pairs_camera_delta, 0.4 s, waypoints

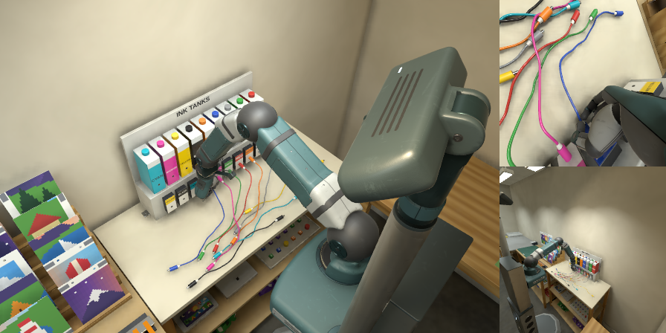R -136 83 1489, 25 7 97, -60 80 9, 0, tips 19 35 106, 19 57 107, 7 45 66. Base. Camera 1197, 1 -68 -74

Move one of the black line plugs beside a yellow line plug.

position x=-1 y=-3 z=-15 rotation rx=-0.1 ry=-0.1 rz=+0.2 grip=+14 thumb thumb_x=-2 thumb_y=-10 thumb_z=+1 index index_x=-1 index_y=+11 index_z=+0 middle middle_x=-1 middle_y=-1 middle_z=+7 | base forward=+0 left=+0 turn_left=+0.0
